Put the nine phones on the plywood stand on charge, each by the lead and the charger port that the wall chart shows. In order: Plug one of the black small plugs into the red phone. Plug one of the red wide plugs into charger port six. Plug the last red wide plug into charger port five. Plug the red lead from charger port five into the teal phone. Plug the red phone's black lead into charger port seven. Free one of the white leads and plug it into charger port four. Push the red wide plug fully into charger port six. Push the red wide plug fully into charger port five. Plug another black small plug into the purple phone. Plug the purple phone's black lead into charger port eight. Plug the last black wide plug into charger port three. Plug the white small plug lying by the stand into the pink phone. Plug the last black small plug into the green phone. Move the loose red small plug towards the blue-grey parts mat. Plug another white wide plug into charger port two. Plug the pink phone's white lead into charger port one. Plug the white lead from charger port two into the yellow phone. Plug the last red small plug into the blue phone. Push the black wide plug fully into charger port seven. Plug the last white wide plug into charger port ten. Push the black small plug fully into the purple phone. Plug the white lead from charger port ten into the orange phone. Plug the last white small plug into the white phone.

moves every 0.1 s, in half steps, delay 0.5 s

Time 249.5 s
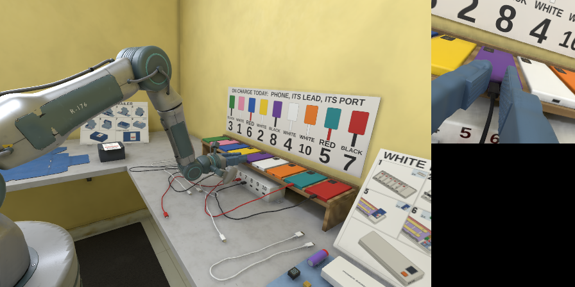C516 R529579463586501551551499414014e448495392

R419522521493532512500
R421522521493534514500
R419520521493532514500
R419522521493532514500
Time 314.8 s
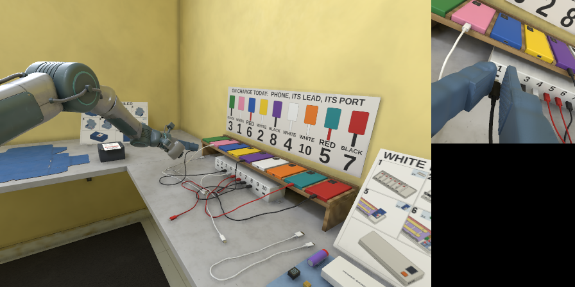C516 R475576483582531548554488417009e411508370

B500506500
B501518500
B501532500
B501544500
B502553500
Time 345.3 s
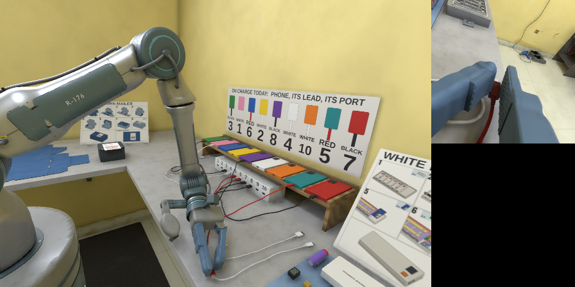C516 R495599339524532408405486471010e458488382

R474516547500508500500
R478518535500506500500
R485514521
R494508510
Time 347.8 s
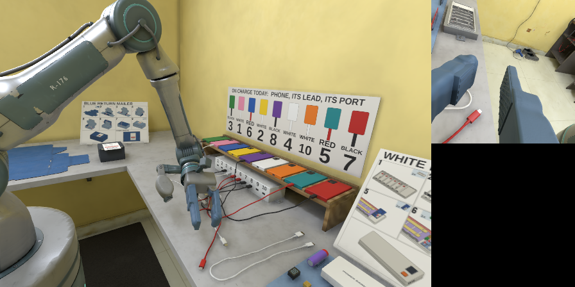C516 R488578351520533408404487475030e444472382

hold
hold
B501504500
B504516500
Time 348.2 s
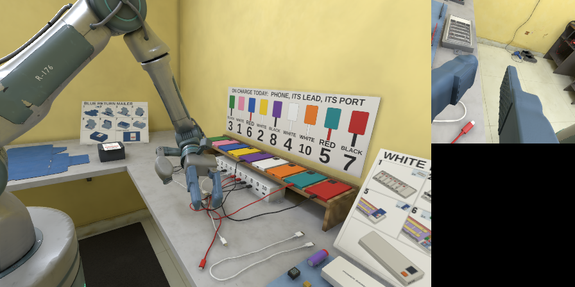C516 R488567352520533408404487475030e439465377

B509532500
B512544501
B513547501
B512542500
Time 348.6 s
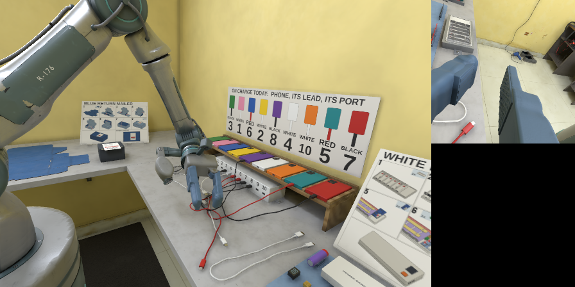C516 R488567352519532407404487475030e439466377

B509530500
hold
hold
hold
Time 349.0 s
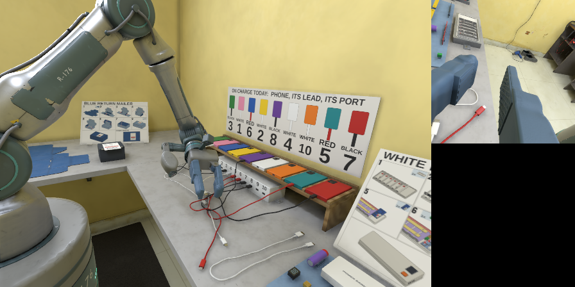C516 R489567366520532407404487475030e440466389

hold
hold
hold
hold
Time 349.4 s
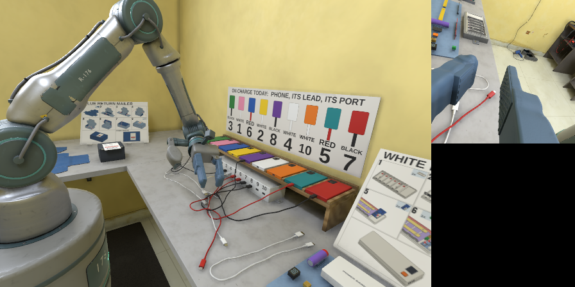C516 R490567377520532407404487475030e441466402

R492508536500500500510
R487518574
R484522597502500498500
R484522595
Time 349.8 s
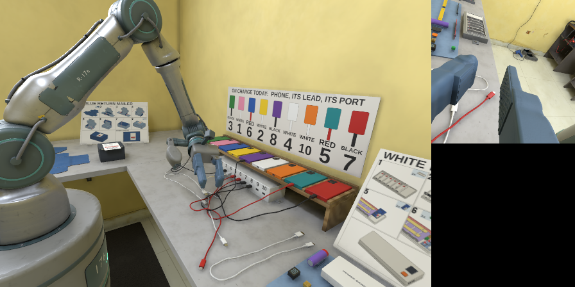C516 R490567376520532407404487475030e441466402

R484522593
R486524595502498500500
R486524595
R484522595
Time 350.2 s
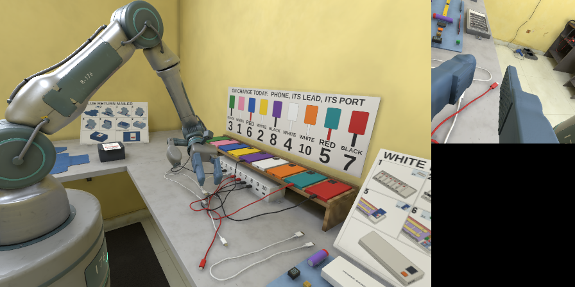C516 R488570386520532407404487475039e440469407

R484522595502500498500
R486524595
R484526593
R486530589502500500500
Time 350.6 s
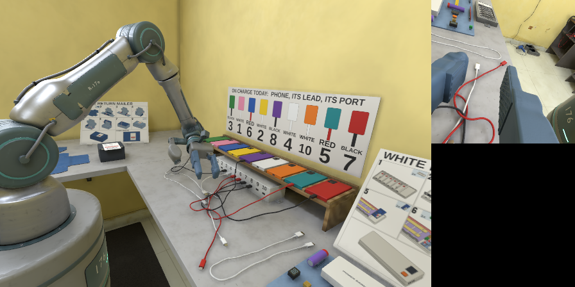C516 R485575406521533408404488474040e438477418

R489544576
R492560554
R497564522502498500500
R500554498
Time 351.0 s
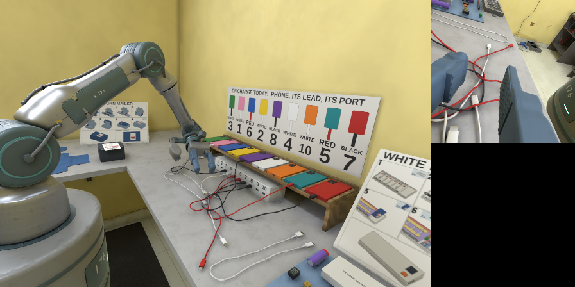C516 R482580427521533408404488474040e436487429

R501530488
R500512492502500498500
R500498498
hold
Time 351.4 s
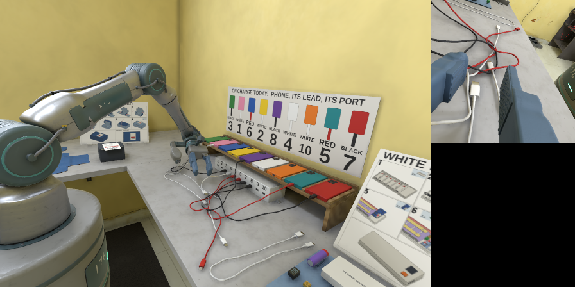C516 R480591441521534408404488474040e434502438

hold
hold
R507504474500502500467
R514508449500506500500
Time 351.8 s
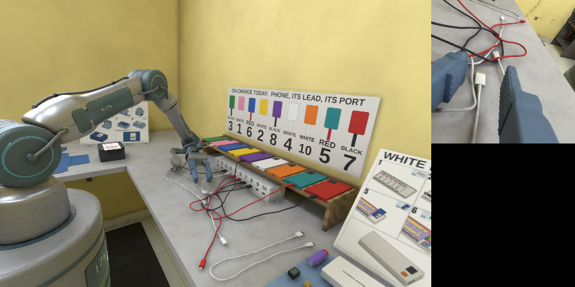C516 R480597440521535409404489473040e435507440

R521512433500508500500
R519512439500506500500
R510518462500504500500
R503522486500502500521
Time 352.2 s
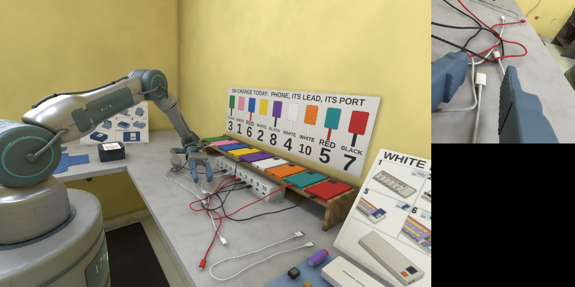C516 R480597440521535409404489473040e435507440

R502516500
R506504500
R506498500
hold
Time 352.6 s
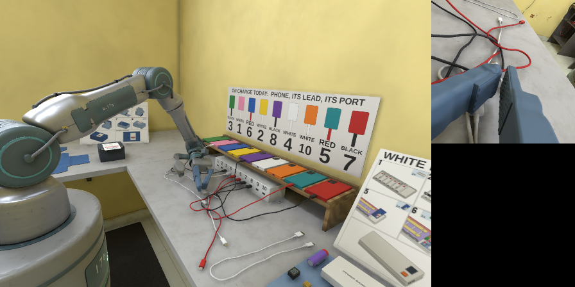C516 R485600428517534408403489478004e441505436

R500502502
R498504504
R498504510
R495502516500500500497
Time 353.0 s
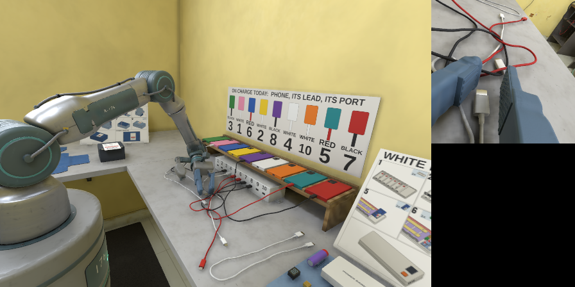C516 R486603428517534408403489479025e442507436

R493500520
R493500520500500500495
R493498516
R495500512
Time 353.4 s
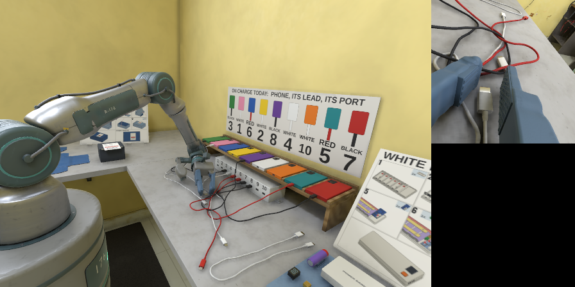C516 R486604429517534408403489479025e442509436

R498500506
R500500500
R500500498
R500502498
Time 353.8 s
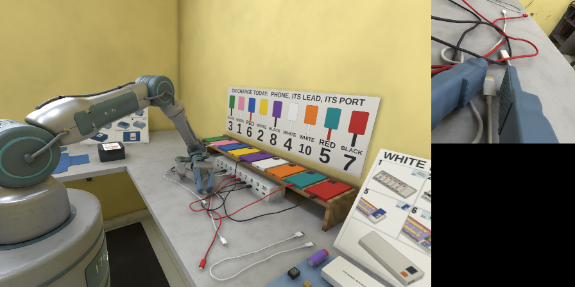C516 R485604433517534408403489479019e441511438

hold
hold
R500504498500504502500
R500506498500510502493
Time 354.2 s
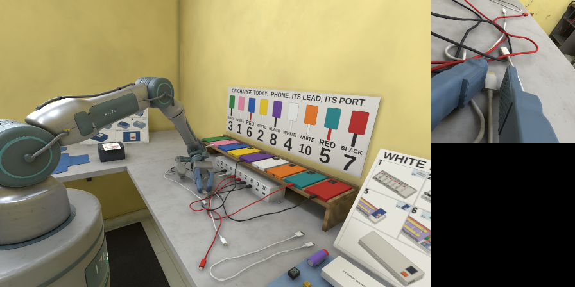C516 R485604434517534407403489479019e441513439

hold
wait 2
R496502498
R496496498
R496490498
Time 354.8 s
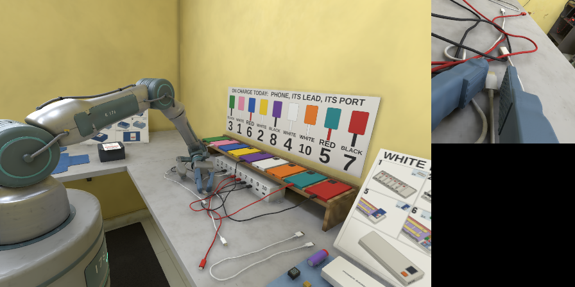C516 R485605435514534407402490482018e442514439

R496478496
R498472496
R498478496
hold
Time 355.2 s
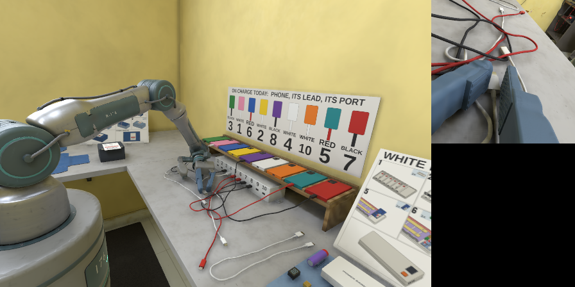C516 R485605435513534407402490483014e443515439

R498498498
hold
hold
hold
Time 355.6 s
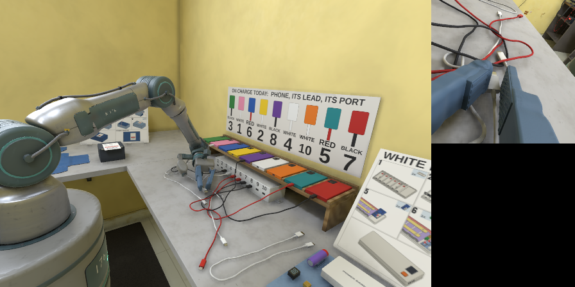C516 R485601434512534407402489483014e442512438

R497480512502494500493
R499464526502484500500
R499462534500474500500
R501472532500468498500
R503478532500464498500
